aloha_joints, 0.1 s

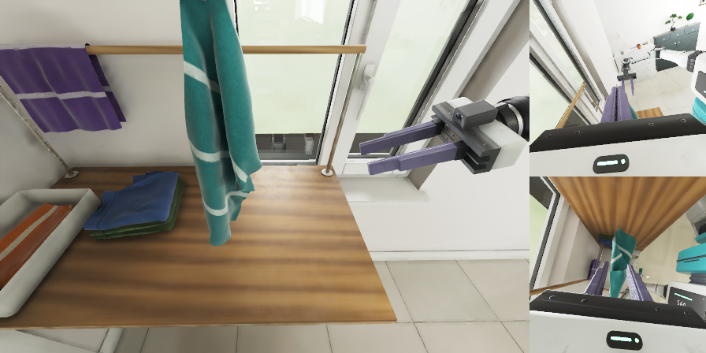R joints 90 76 -82 101 -29 66 -75, 446 -193 254, 9 91 -41, -100 6 -8, 42. L joints 96 52 -53 97 -42 64 -39, 436 70 483, 10 -96 -26, -98 -6 -17, 2. Torso joints 275. Base. Head 0 42. Camera 154 0 471, 74 0 -67, 0 -100 0
[1.679, 0.915, -0.932, 1.689, -0.728, 1.117, -0.678, 0.02, 1.564, 1.319, -1.438, 1.757, -0.507, 1.148, -1.304, 0.33, 0.275, 0.000, 0.000, 0.000, 0.000, 0.734]

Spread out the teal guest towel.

[1.679, 0.915, -0.932, 1.689, -0.728, 1.117, -0.677, 0.00, 1.564, 1.319, -1.437, 1.757, -0.507, 1.148, -1.304, 0.33, 0.275, 0.000, 0.000, 0.000, -0.002, 0.733]
